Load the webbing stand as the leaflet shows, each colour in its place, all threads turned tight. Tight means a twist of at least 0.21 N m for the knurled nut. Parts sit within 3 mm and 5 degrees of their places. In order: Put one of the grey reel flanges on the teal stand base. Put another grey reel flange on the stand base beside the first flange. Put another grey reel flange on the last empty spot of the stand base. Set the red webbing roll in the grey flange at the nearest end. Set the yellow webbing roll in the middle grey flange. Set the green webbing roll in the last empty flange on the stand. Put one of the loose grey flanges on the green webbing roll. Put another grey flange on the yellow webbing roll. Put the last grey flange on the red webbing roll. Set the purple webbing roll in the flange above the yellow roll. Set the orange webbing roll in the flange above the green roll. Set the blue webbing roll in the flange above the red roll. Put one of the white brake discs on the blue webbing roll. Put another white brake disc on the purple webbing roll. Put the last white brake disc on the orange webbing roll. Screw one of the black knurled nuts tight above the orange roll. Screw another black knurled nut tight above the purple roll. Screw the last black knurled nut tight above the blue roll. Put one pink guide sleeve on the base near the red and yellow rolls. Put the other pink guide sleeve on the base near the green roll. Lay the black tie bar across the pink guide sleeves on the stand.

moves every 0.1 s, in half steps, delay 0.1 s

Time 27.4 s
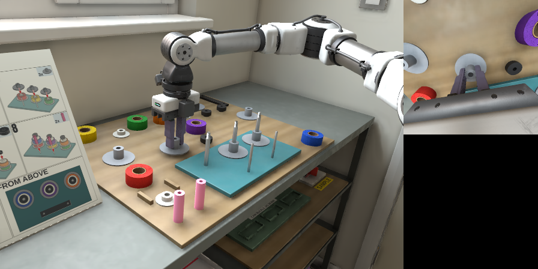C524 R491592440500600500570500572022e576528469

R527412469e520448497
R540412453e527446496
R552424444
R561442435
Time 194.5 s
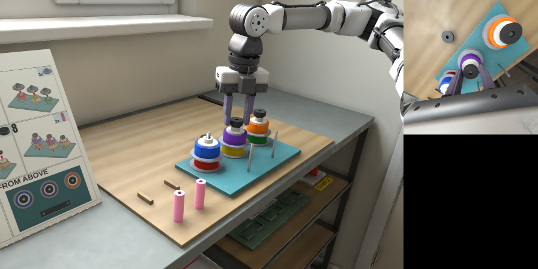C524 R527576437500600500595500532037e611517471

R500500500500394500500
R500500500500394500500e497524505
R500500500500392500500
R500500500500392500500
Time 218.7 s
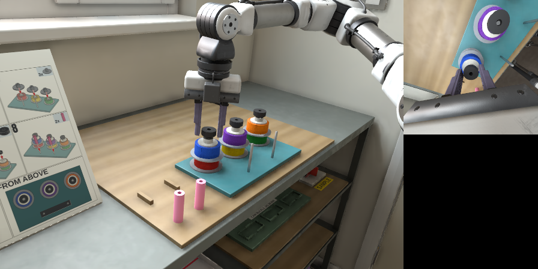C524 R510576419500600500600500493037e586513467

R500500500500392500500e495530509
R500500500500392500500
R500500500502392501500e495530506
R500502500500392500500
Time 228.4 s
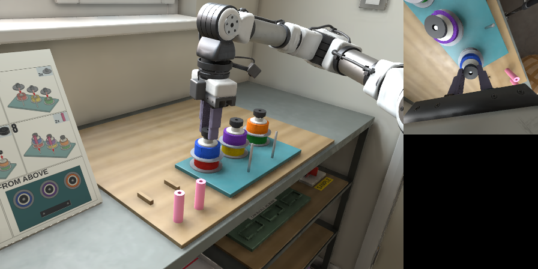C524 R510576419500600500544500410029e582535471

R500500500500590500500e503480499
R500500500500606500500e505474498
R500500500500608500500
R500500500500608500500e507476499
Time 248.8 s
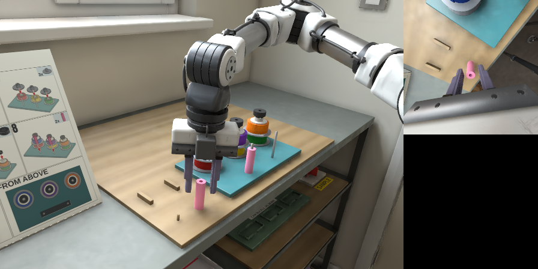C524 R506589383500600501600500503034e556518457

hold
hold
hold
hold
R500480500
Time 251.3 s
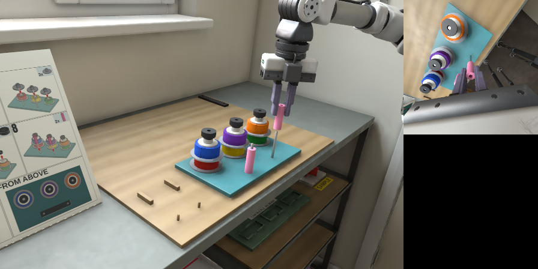C524 R550567433500600500600500503017e633520467

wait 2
R500504500
R500510500
R500514500
R500516500
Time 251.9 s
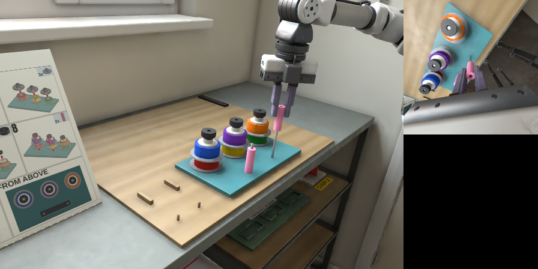C524 R550568433500600500600500503017e633520467

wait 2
R500500500
hold
R500502500
R500508500
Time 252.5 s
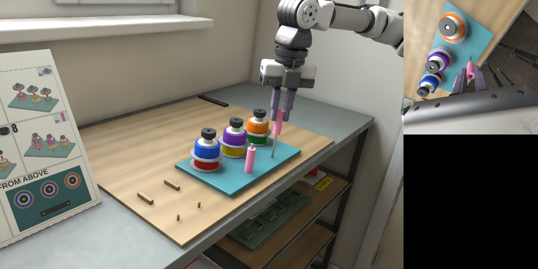C524 R550570433500600500600500503017e633521467

R500518500
R500528500
R500536500
R500538500
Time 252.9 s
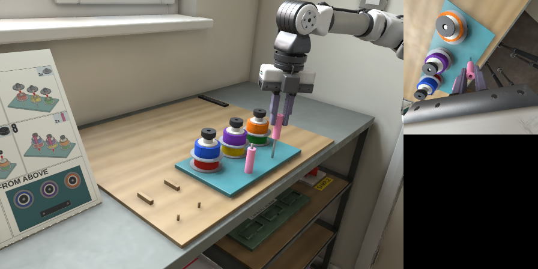C524 R550574433500600500600500503017e633523467

R500538500
R500538500
R501536498
R501526498
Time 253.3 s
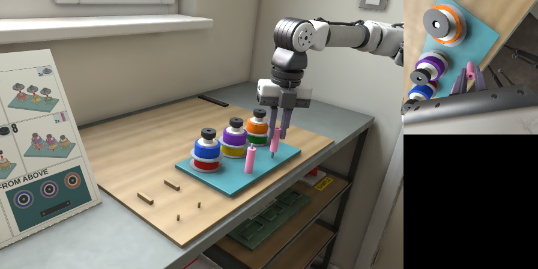C524 R550582433500600500600500502017e633528468

R500512500500500500517
R500506500
hold
hold
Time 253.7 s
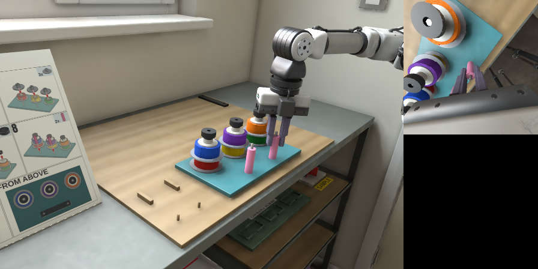C524 R550586433500600500600500502017e633530468

hold
hold
hold
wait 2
R499480502
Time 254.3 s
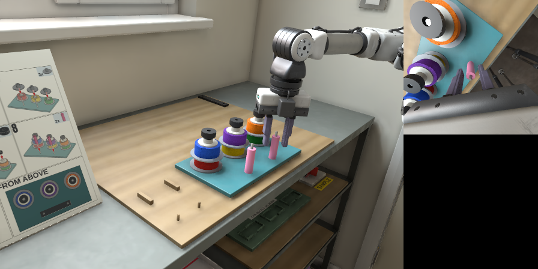C524 R550586433500600500600500502034e633530468

R496458507500498500500
R490444531500492500500
R484440557500486500500e503476495
R476452580502484501500
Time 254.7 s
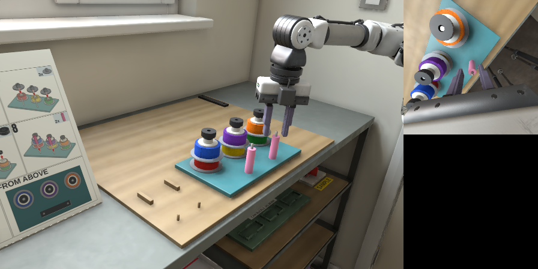C524 R549578436500600500600500505034e633527468

R471470593502480501500
R470484600502478501500
R470494600502478501500e483508507
R470500600502478501500e476504508
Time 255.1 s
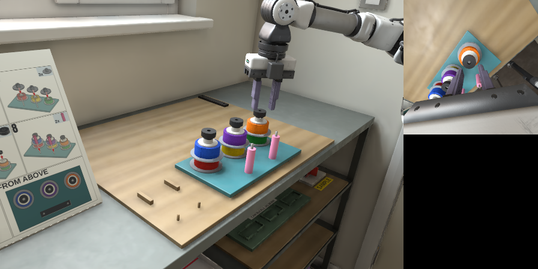C524 R544571455499600501598501520034e632526468

R469506601502478501500e475510509
R468510603504478502500e468510510
R468512603504478502500
R468516600504478502500
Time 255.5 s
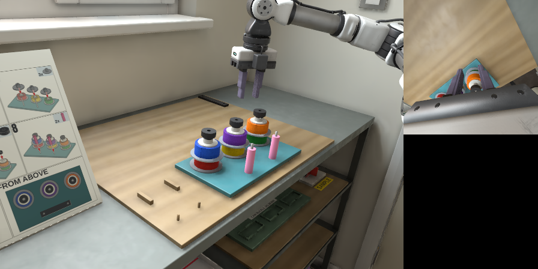C524 R537571477498600501593501536034e627528470

R469520599504480500500
R470522600503480499500e452506509
R470524600502478501500e448506509
R468526600504478502500e444512507
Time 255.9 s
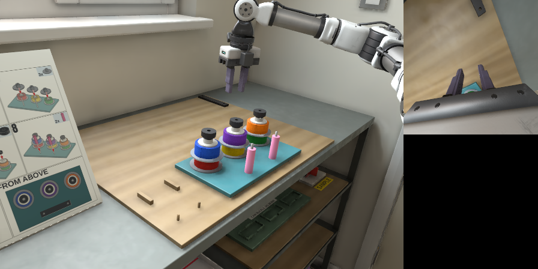C524 R531575499498600501586501550034e617531472

R469530599504478500500e436510505
R469534597504480500500e434512501
R470536595504480502500e426514499
R470542591504480502500e416518497
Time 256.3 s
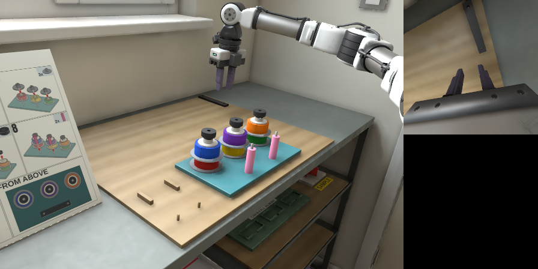C524 R524581520497600502577501564034e603533473

R473548581504482500500e412518492
R483546554504488500500
R490538528
R496522512
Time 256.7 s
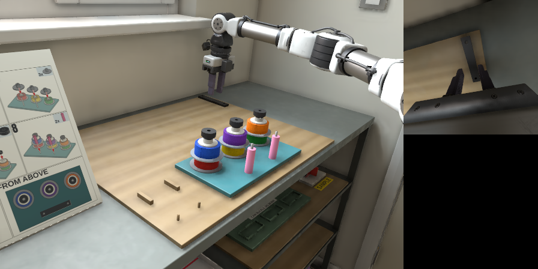C524 R519591536496600502568501573034e586537472

R496510503
hold
hold
hold
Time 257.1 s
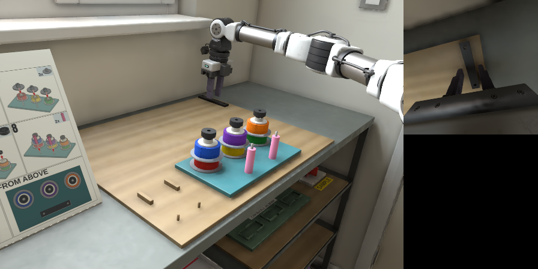C524 R519593538496600503568500573034e584539472

hold
R500500500500498500500
hold
hold
R500504500
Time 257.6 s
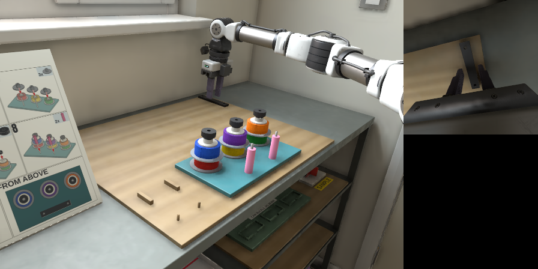C524 R519594538496600504568500574034e584539472

R502508501500498500500
R502514501
R500518500500500500478
R498514499
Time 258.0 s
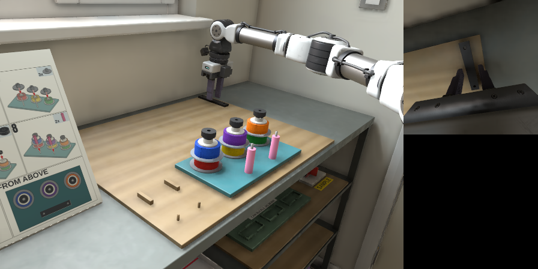C524 R519595538496600503567500574034e585540472

R500506500
R500502500
hold
hold
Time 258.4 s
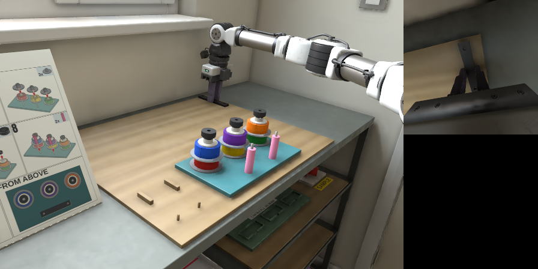C524 R519597538496600503567500574021e585541472

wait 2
R502486488500496500500
R506472471500488500500
R511462445500478500500
R518460419498468499500
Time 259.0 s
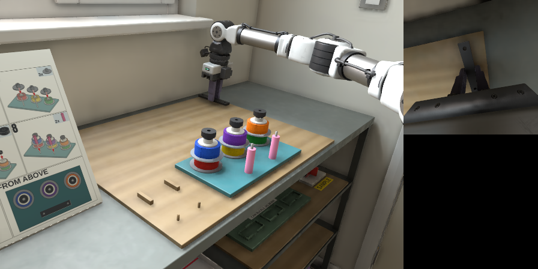C524 R519594535496600504564500577021e589540472

R521462405499462497500
R521464400498462499500e569478502
R521466400496462498500e563472497
R522468398496460498500
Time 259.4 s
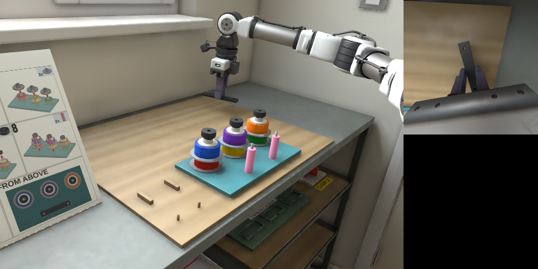C524 R523586516496600503542499591021e606537474

R520470398496460498500
R519468399498460499500
R522472398498460499500e537492494
R520474398498460499500e532490494
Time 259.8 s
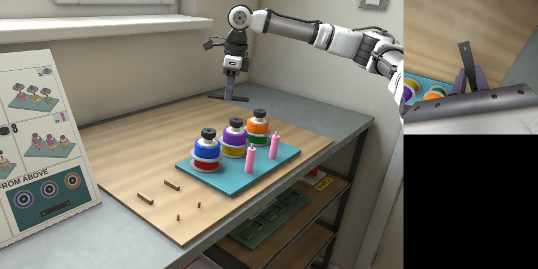C524 R528579494496600501514499599021e617534473

R520474398498460499500e528490494
R520476398498458499500e521492495
R520476398498458499500e515496497
R521478396497460501500e511494497
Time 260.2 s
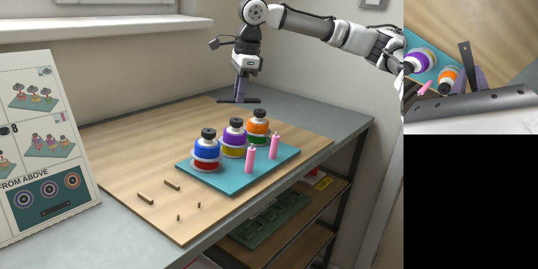C524 R532573472496600500483499599021e623532471

R521482396497460501500
R521484396498458499500
R521488396498458499500e498478499
R519494395497460501500e497462496
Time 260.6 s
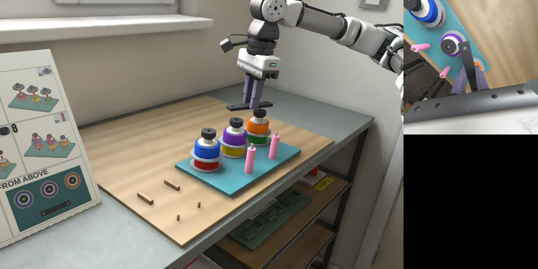C524 R537569449496600499454499589021e624531471

R519504399497460501500e489474499
R518516410497464501500
R512526439497474501500
R503530468499486502500
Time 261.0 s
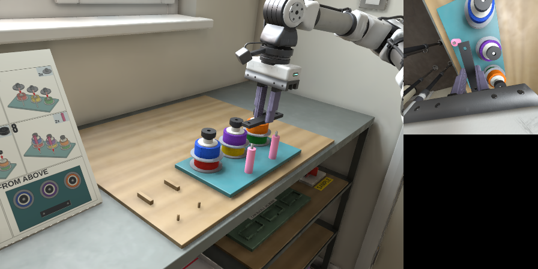C524 R541570428496600497431500572021e622526471

R500522487
R500510496
hold
hold
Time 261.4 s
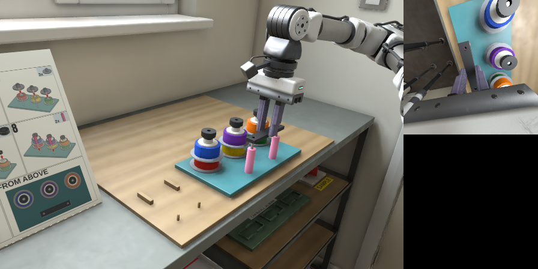C524 R542575423496600496426499568021e621529471

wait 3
R500504500
R500510500
R500514500
R500516500
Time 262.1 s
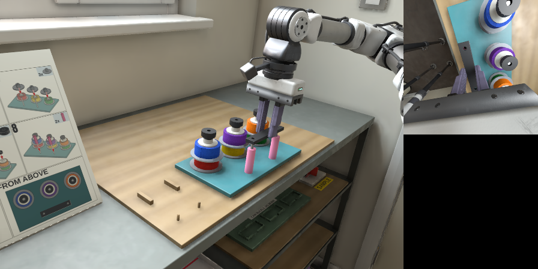C524 R542576423495600496426499568021e621530471

hold
hold
hold
R500504500
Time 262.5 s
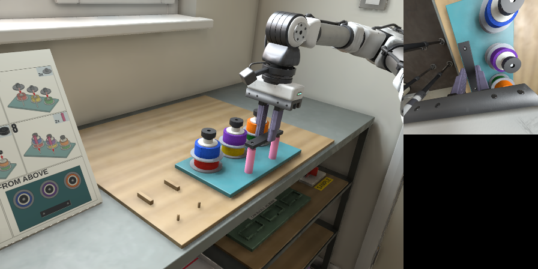C524 R542578423495600496426499568021e621531472

R500506500
R500506500
R500506500500500500513
R500506500
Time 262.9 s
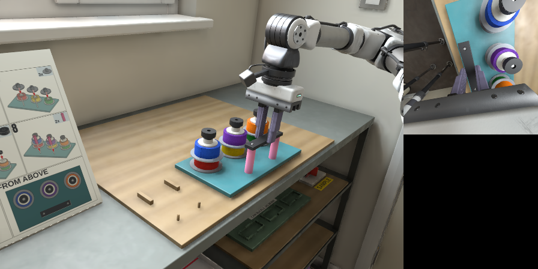C524 R542579424496600496426499568021e621531472

R500504500
hold
hold
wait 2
R500488500
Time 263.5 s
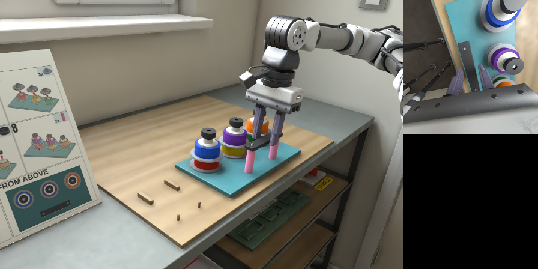C524 R542580424496600496426499568034e621532472

R500474500
R500456500e497470496
R500440500501500498526
R500428500
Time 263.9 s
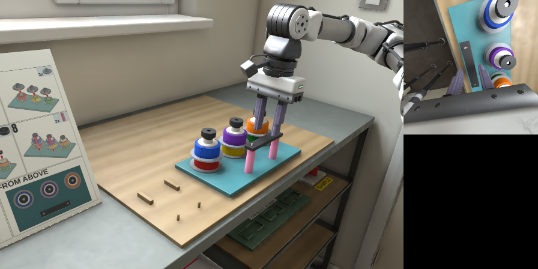C524 R542572424496600496426499568034e621529471

R500428500
R500440500
R499458502e500474496
R499476502e504484497
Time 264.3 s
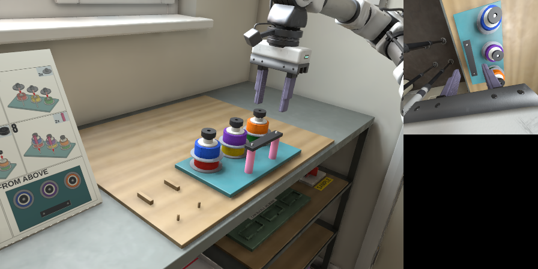C524 R542558423496600497426499568058e620521470

R500490500
hold
R500500500
hold
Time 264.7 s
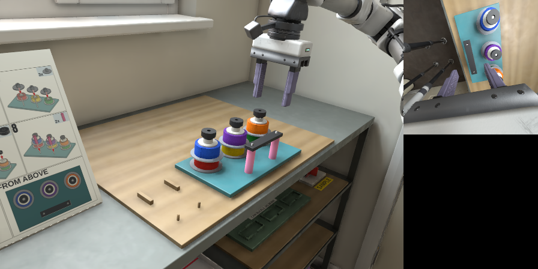C524 R542556424496600497426499568060e620519470

hold
hold
hold
hold
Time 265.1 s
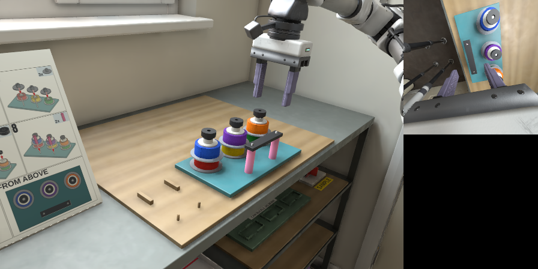C524 R542556424496600497426499568060e620519470

hold
hold
hold
hold
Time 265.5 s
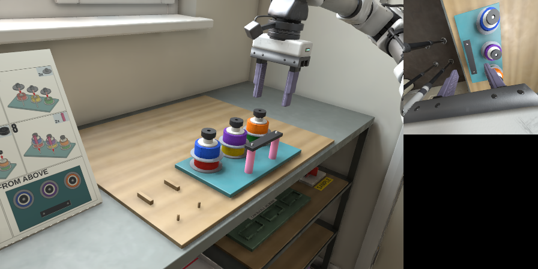C524 R542556424496600497426499568060e620519470

done
